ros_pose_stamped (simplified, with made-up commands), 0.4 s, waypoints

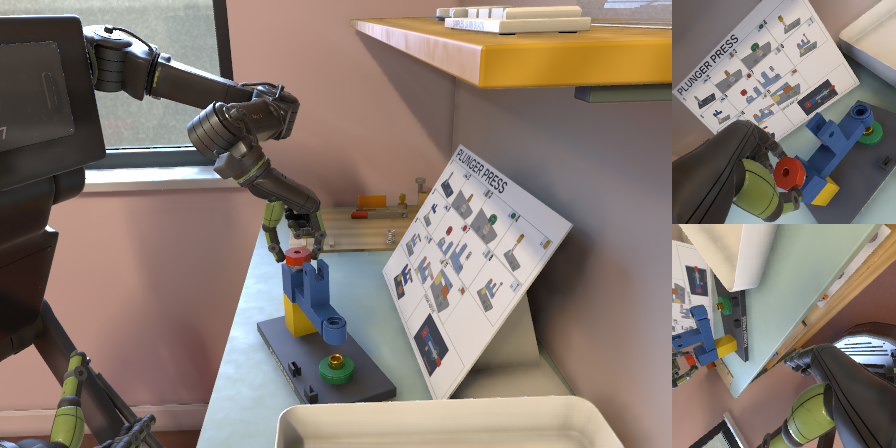R 402 -178 102, -37 91 17, 34 30 -89, 96, tips 15 -12 123, 21 106 124, 4 106 125, -13 107 122, -28 104 102. L 470 142 156, 0 0 -100, -85 -53 0, 22, tips 15 -21 124, 15 -74 126, 7 -43 74, -10 -40 66, -21 -39 59. Base. Camera 859 -511 504, -41 83 -37, 90 43 -3
right_pose: {position: {x: 0.4017, y: -0.1780, z: 0.1017}, orientation: {x: -0.589, y: -0.261, z: -0.024, w: 0.764}}
right_gripper: {position: 0.0960}
right_thumb: {thumb_x: 0.0149, thumb_y: -0.0120, thumb_z: 0.1231}
right_index: {index_x: 0.0211, index_y: 0.1056, index_z: 0.1242}
right_middle: {middle_x: 0.0040, middle_y: 0.1063, middle_z: 0.1253}
right_ring: {ring_x: -0.0125, ring_y: 0.1067, ring_z: 0.1216}
right_little: {little_x: -0.0281, little_y: 0.1044, little_z: 0.1022}
left_pose: {position: {x: 0.4699, y: 0.1423, z: 0.1564}, orientation: {x: 0.875, y: -0.484, z: 0.001, w: 0.001}}
left_gripper: {position: 0.0223}
left_thumb: {thumb_x: 0.0152, thumb_y: -0.0211, thumb_z: 0.1242}
left_index: {index_x: 0.0150, index_y: -0.0735, index_z: 0.1257}
left_middle: {middle_x: 0.0065, middle_y: -0.0432, middle_z: 0.0742}
left_ring: {ring_x: -0.0099, ring_y: -0.0398, ring_z: 0.0659}
left_little: {little_x: -0.0210, little_y: -0.0392, little_z: 0.0594}
base: {forward: 0.0000, left: 0.0000, turn_left: 0.000}

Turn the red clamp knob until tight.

right_pose: {position: {x: 0.4019, y: -0.1781, z: 0.1015}, orientation: {x: -0.589, y: -0.264, z: -0.026, w: 0.763}}
left_pose: {position: {x: 0.4708, y: 0.1418, z: 0.1568}, orientation: {x: 0.775, y: -0.632, z: -0.001, w: 0.001}}
left_gripper: {position: 0.0055}
left_thumb: {thumb_x: 0.0162, thumb_y: -0.0331, thumb_z: 0.1218}
left_index: {index_x: 0.0170, index_y: -0.0590, index_z: 0.1227}
left_middle: {middle_x: 0.0066, middle_y: -0.0432, middle_z: 0.0694}
left_ring: {ring_x: -0.0099, ring_y: -0.0398, ring_z: 0.0613}
left_little: {little_x: -0.0201, little_y: -0.0392, little_z: 0.0559}
base: {forward: -0.0002, left: -0.0001, turn_left: -0.001}
